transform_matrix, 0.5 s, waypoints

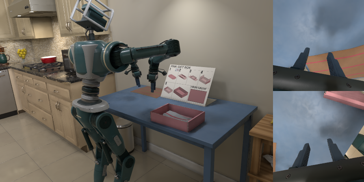R 380 -182 952, 0 8 -100, -86 -50 -4, 47. L 493 97 923, 13 -7 -99, 49 87 0, 47. Base. Camera -702 -1204 1374, 64 72 -28, 73 -68 -7
right matrix: 0.505 -0.863 -0.004 0.380 -0.860 -0.504 0.082 -0.182 -0.073 -0.038 -0.997 0.952; gripper: 0.047
left matrix: -0.860 0.493 0.133 0.493 0.488 0.870 -0.071 0.097 -0.150 0.004 -0.989 0.923; gripper: 0.047
base: 0.000 0.000 0.000

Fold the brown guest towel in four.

right matrix: 0.647 -0.763 -0.003 0.403 -0.761 -0.646 0.058 -0.190 -0.046 -0.035 -0.998 0.950
left matrix: -0.973 0.172 0.153 0.553 0.170 0.985 -0.029 0.125 -0.156 -0.002 -0.988 0.912; gripper: 0.044
